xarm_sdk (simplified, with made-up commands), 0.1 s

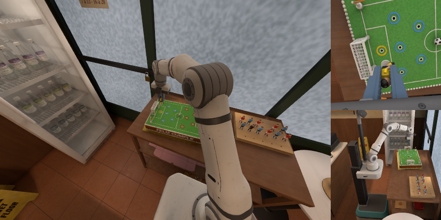R 507 422 190, 0 -1 -100, 0 -100 1, 12. Base. Camera -3 182 679, 64 26 -72, 38 -92 0
arm.set_servo_cartesian([507.3, 422.3, 190.2, 179.6, 0.3, 0.1])
arm.set_gripper_position(96)
base.move(0.0, 0.0, 0.0)

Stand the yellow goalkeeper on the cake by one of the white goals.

arm.set_servo_cartesian([505.7, 431.1, 151.8, 180.2, 0.2, 4.0])
arm.set_gripper_position(77)
